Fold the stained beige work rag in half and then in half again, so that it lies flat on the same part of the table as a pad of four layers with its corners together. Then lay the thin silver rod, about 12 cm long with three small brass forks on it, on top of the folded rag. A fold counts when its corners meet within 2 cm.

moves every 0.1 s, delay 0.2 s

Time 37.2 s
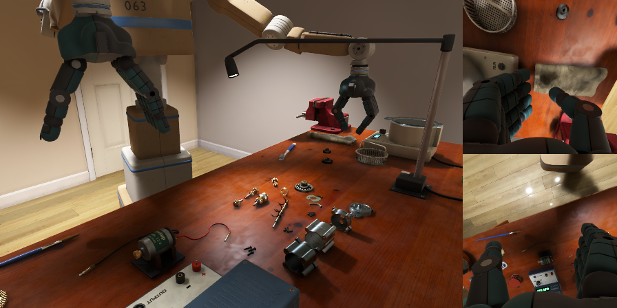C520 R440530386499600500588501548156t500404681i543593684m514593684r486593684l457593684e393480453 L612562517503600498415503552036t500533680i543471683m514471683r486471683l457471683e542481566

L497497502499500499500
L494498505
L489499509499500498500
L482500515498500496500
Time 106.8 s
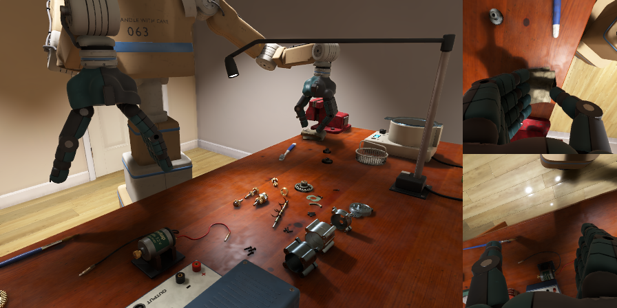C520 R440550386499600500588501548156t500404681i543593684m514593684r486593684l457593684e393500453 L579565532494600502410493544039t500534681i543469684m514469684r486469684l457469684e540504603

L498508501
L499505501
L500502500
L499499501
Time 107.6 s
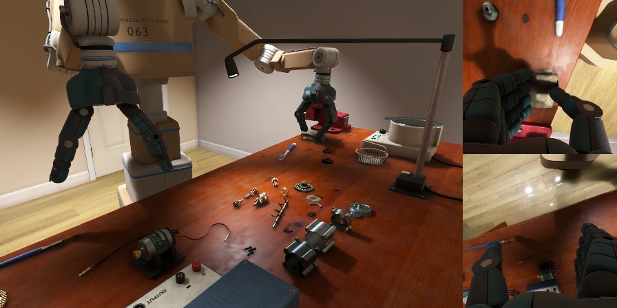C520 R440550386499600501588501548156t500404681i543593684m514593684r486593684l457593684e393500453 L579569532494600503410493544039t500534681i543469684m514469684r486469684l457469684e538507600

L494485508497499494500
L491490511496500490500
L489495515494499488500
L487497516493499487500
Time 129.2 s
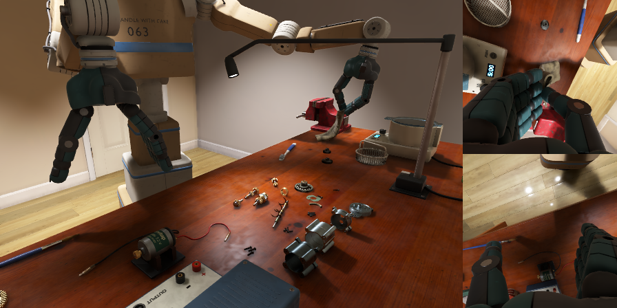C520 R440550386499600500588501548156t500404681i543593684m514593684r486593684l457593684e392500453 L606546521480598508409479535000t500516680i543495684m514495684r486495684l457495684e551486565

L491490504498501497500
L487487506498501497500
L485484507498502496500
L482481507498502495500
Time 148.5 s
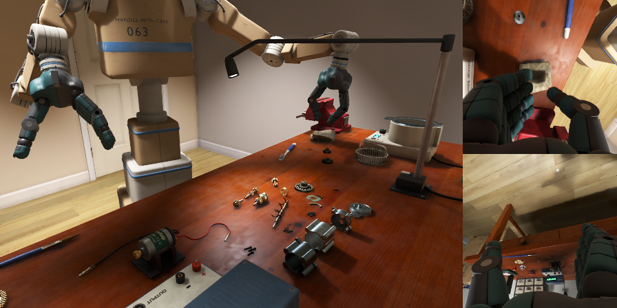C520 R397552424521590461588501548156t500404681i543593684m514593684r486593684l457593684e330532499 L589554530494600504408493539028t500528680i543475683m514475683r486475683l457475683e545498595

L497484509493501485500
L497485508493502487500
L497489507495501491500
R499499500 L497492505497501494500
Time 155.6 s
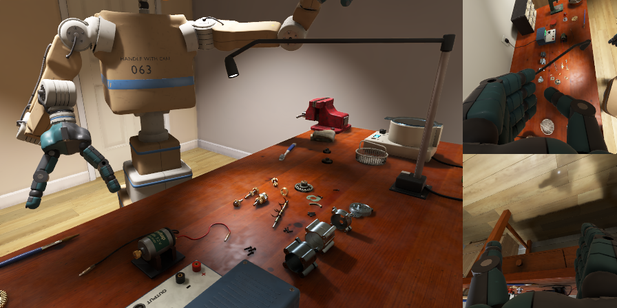C520 R396587424521590461588501548156t500404681i543593684m514593684r486593684l457593684e328565500 L559464455486572432424536554016t500522680i543481684m514481684r486481684l457481684e554485544

R499521500e501521496 L498520501e501522496
R499520500e501520495 L498520501e501522495
R499520501e501520496 L499520501e501522495
R499520501e500520495 L499519501e501521495
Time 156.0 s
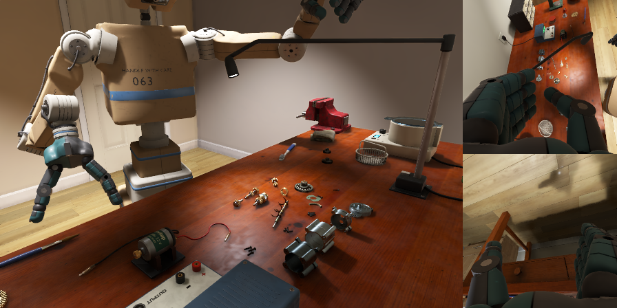C520 R396597424521590461588501548156t500404681i543593684m514593684r486593684l457593684e327574499 L559474455486572432424536554016t500522680i543481684m514481684r486481684l457481684e555495544

R499521501e500520495 L499520501e501522495
R500521501e501521496 L499521501e502523495
R499520501500500500500e500520495 L499520501e502522495
R499520500e499519495 L499520501e502522495
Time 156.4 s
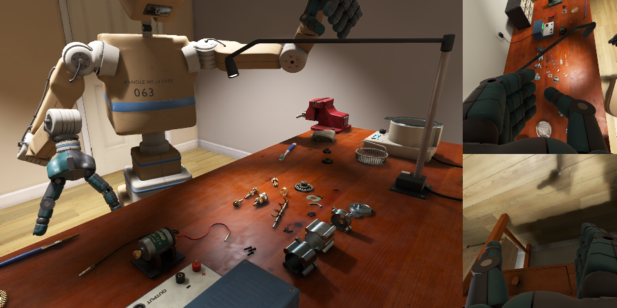C520 R396605424521590461588501548156t500404681i543593684m514593684r486593684l457593684e325581498 L559482455486572432424536554016t500522680i543481684m514481684r486481684l457481684e556502544

R499519500e499519494 L499519501e502522495
R499520500e499519495 L499520501e502522495
R499521501e500519496 L499520501e502522495
R499521501e500520496 L499520501501500500500e502523495
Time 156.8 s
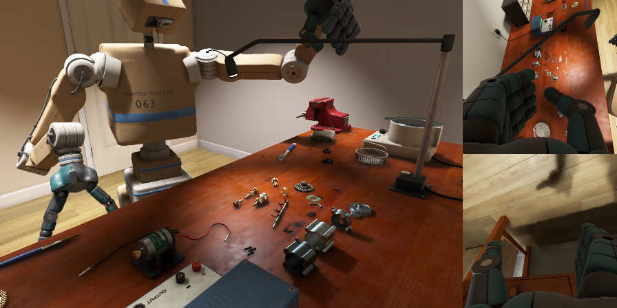C520 R396615424521590461588501548156t500404681i543593684m514593684r486593684l457593684e324589497 L560492455486572432424536554016t500522680i543481684m514481684r486481684l457481684e558512544

R499520501e499519495 L499520501e502522495
R500519500e499518494 L498519501e503522496
R500519500e499518494 L499519501e503523497
R499519501e498518494 L499518501e503522497
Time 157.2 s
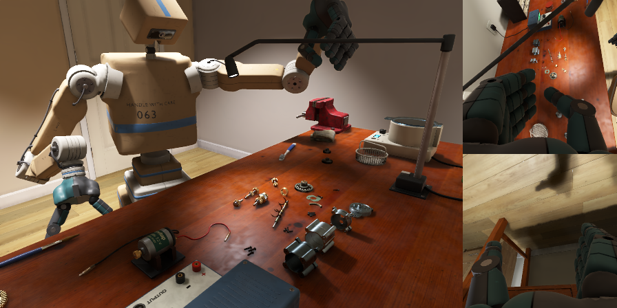C520 R396625424521590461588501548156t500404681i543593684m514593684r486593684l457593684e322597496 L560502455486572433424536554016t500522680i543481684m514481684r486481684l457481684e560521544

R499519501500500500500e498518494 L499519501e503522497
R499520500e498518494 L499519501e503523497
R499519500e498517493 L499518501e503522497
R499519500e498517494 L499518501e504522497
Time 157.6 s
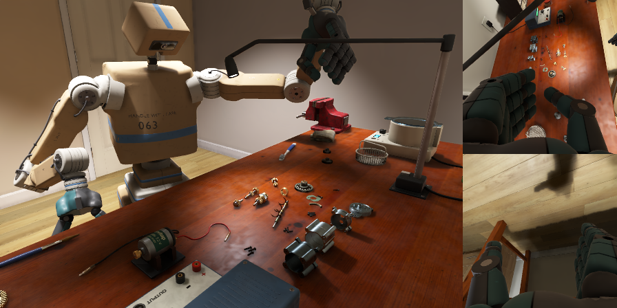C520 R396635424521590461588501548156t500404681i543593684m514593684r486593684l457593684e319606493 L560512455486572432424536554016t500522680i543481684m514481684r486481684l457481684e562533545

R500519500e498517494 L498518501e504522497
R500518501e497516493 L499518501e504522497
R499517501e496515492 L499517501e504521498
R499516500e495513491 L499516502499501500500e504520497
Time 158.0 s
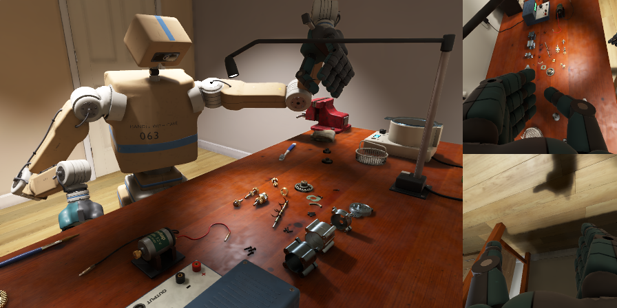C520 R396644424521590461588501548156t500404681i543593684m514593684r486593684l457593684e317613491 L559521455486572432424536554016t500522680i543481684m514481684r486481684l457481684e564541545

R499514500e493510487 L499513502e503519495
R500510500e495508488 L499509501e502515493
R499507500e498507493 L499506501e501511494
R499503500e501505498 L498502502e500507496
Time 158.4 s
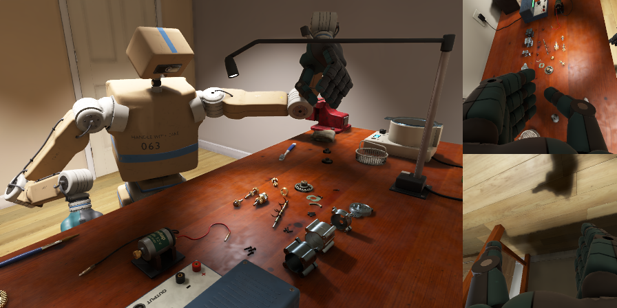C520 R396650424521590461588501548156t500404681i543593684m514593684r486593684l457593684e314616488 L559527455486572432424536554016t500522680i543481684m514481684r486481684l457481684e566547546

Re502504500
hold
hold
hold
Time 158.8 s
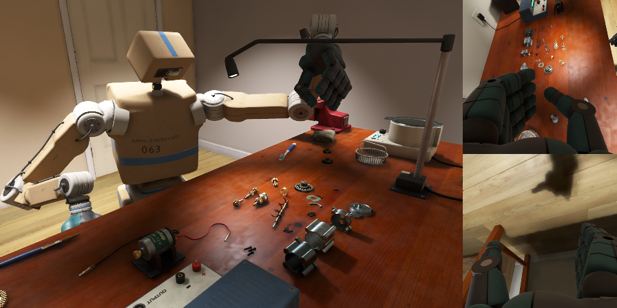C520 R396651424521590461588501548156t500404681i543593684m514593684r486593684l457593684e312617486 L559528456486572432424537554016t500522680i543481684m514481684r486481684l457481684e567549546

L499499501
L499499501
L501499498
L504501493499502501500
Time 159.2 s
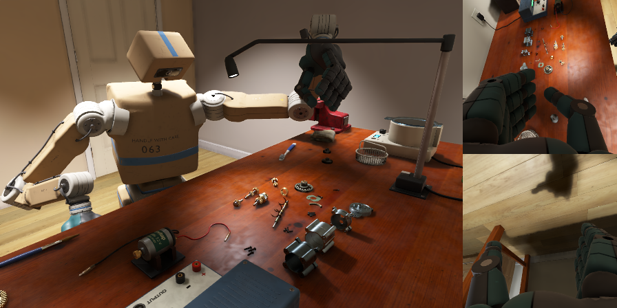C520 R396652424521590461588501548156t500404681i543593684m514593684r486593684l457593684e313617486 L559528456486572432424536554016t500522680i543481684m514481684r486481684l457481684e567549546

L506503486498505502500
L508505479498507503500
L508507471497510505500
L506511464496512506500
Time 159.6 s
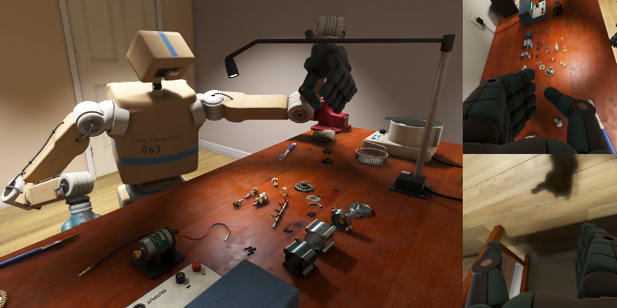C520 R396652424521590461588501548156t500404681i543593684m514593684r486593684l457593684e313618486 L561529451480570432427536558016t500522680i543481684m514481684r486481684l457481684e566550542

L500515460496512506500
L493516458495512505500
L488516458495511505500
L484516459495510505500
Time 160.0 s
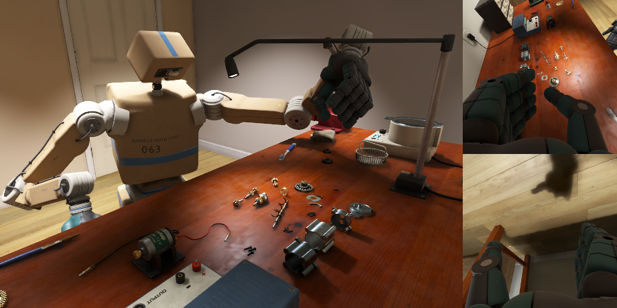C520 R396652424521590461588501548156t500404681i543593684m514593684r486593684l457593684e313618486 L563535435461564434435532569016t500522680i543481684m514481684r486481684l457481684e561553528

L480516460496507505500
L478515461497505505500
L476514461498503504500
L475514462499501502500
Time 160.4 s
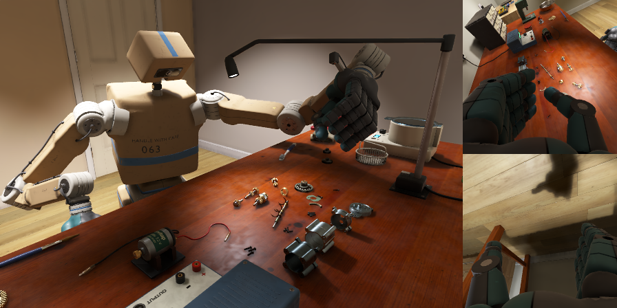C520 R396652424521590461588501548156t500404681i543593684m514593684r486593684l457593684e313617486 L555543414445555438444531577016t500522680i543481684m514481684r486481684l457481684e551554510

L474513463500499501500
L473511464501497501500
L471510464502496501500
L470510464504494500500
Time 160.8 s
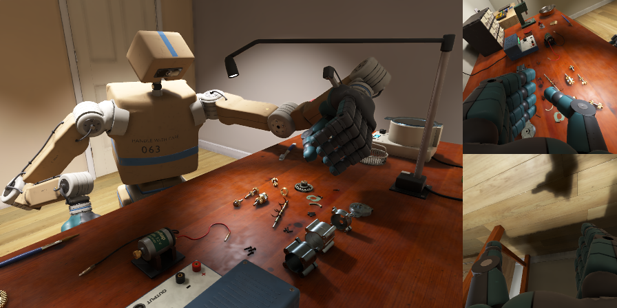C520 R396652424521590461588501548156t500404681i543593684m514593684r486593684l457593684e313617486 L545549398442554438444529578016t500522680i543481684m514481684r486481684l457481684e544554501

L470509466505492498500
L470507467506490496500
L472504470506487495500
L475502475507486495500
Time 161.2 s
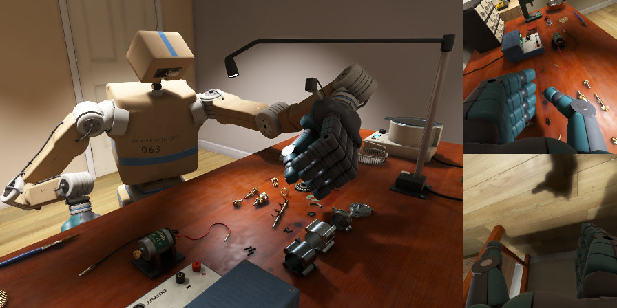C520 R396652424521590461588501548156t500404681i543593684m514593684r486593684l457593684e313618486 L531555380450560438437524574016t500522680i543481684m514481684r486481684l457481684e530550489

L480500480507486494500
L484498486507486493500
L488498493507485493500
L493498500508486493500
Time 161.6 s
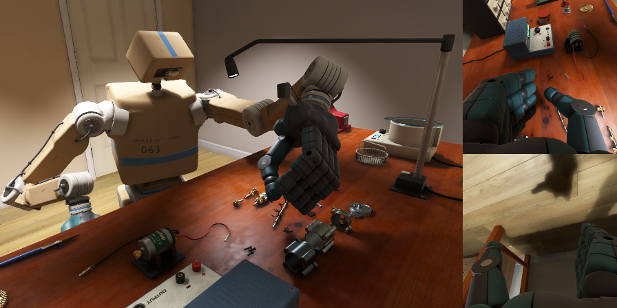C520 R396652424521590461588501548156t500404681i543593684m514593684r486593684l457593684e313618486 L522556370466569437426522564016t500522680i543481684m514481684r486481684l457481684e522548483

L497501507509487494500
L500502512510488494500
L503506518512490494500
L504507524513491494500
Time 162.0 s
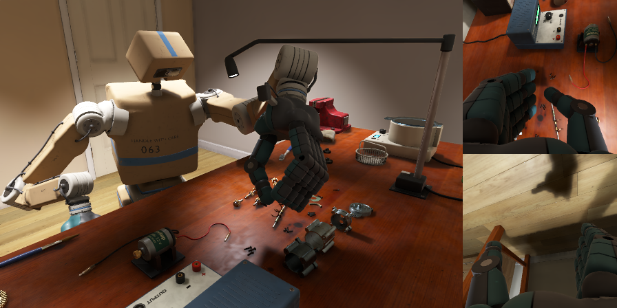C520 R396652424521590461588501548156t500404681i543593684m514593684r486593684l457593684e313618486 L520557370486580442416522550016t500522680i543481684m514481684r486481684l457481684e513545479

L505510529514493495500
L506512530514494497500
L506511528513496498500
L504510524511498499500
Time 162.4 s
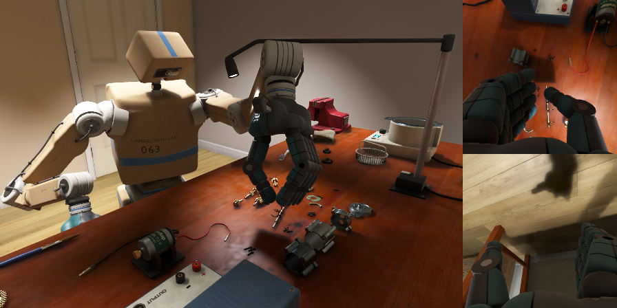C520 R396652424521590461588501548156t500404681i543593684m514593684r486593684l457593684e313618486 L523562382500592460411518542016t500522680i543481684m514481684r486481684l457481684e510545478

L502507518508499499500
L501504512505500499500
L500500508503500500500
L500499505
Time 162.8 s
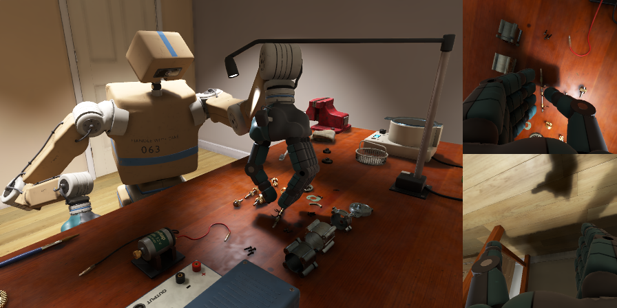C520 R396652424521590461588501548156t500404681i543593684m514593684r486593684l457593684e313618486 L524566389503596471410515542016t500522680i543481684m514481684r486481684l457481684e509545478

hold
hold
L500500501500500499500
L500502501502499498500
L500505500503498496500
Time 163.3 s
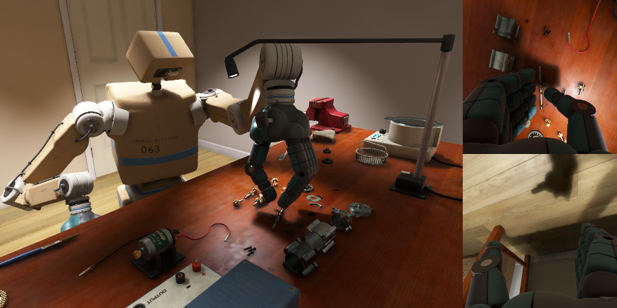C520 R396652424521590461588501548156t500404681i543593684m514593684r486593684l457593684e313618486 L524566389502596473410514542016t500522680i543481684m514481684r486481684l457481684e509545478

L500506500504497495500
L500507501504498495500
L500506503504499495500
L500505504503499496500
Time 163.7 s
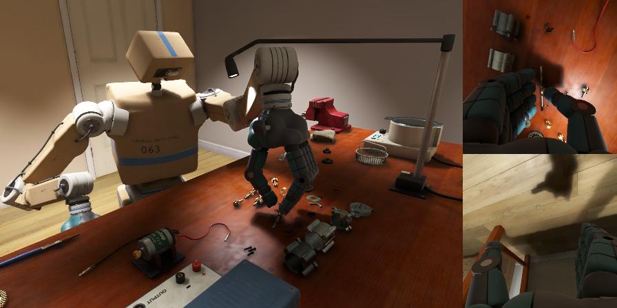C520 R396652424521590461588501548156t500404681i543593684m514593684r486593684l457593684e313618486 L525569388509597479410517540016t500522680i543481684m514481684r486481684l457481684e504539477

L499502504
L499501505500500499500
hold
hold
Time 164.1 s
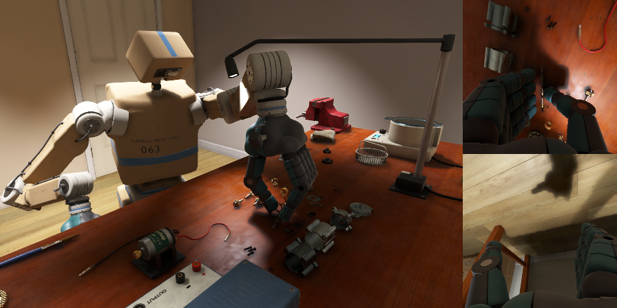C520 R396652424521590461588501548156t500404681i543593684m514593684r486593684l457593684e313618486 L525571388513598482410519539016t500522680i543481684m514481684r486481684l457481684e501536476

hold
L499501505
L500502504
L500503504
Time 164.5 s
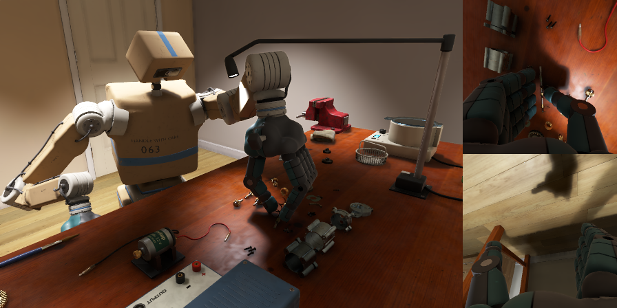C520 R396652424521590461588501548156t500404681i543593684m514593684r486593684l457593684e313618486 L525571388514597482410520540016t500522680i543481684m514481684r486481684l457481684e501536476

L499502505
L499503505
L500499505
hold
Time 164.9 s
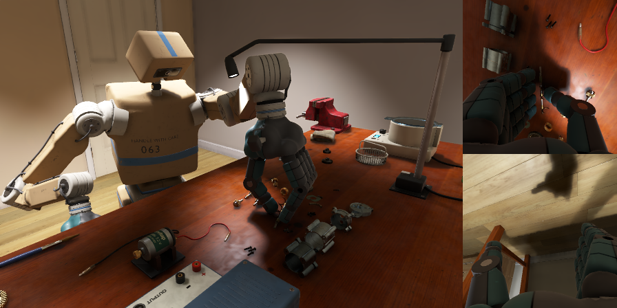C520 R396652424521590461588501548156t500404681i543593684m514593684r486593684l457593684e313618486 L524572388514597482410520540015t500522680i543481684m514481684r486481684l457481684e501538476

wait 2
Lt500501500
hold
Lt500498500i500502500m500502500r500502500l500502500
Lt500495500i500505500m500505500r500505500l500505500
Li500505500m500505500r500505500l500505500
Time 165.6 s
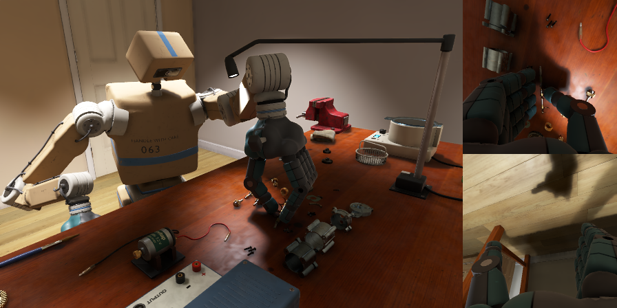C520 R396652424521590461588501548156t500404681i543593684m514593684r486593684l457593684e313618486 L525572388514598483410520540016t500522680i543481684m514481684r486481684l457481684e502538476

Lt500495500i500505500m500505500r500505500l500505500
Lt500495500i500505500m500505500r500505500l500505500
Lt500495500i500505500m500505500r500505500l500505500
Lt500495500i500505500m500505500r500505500l500505500
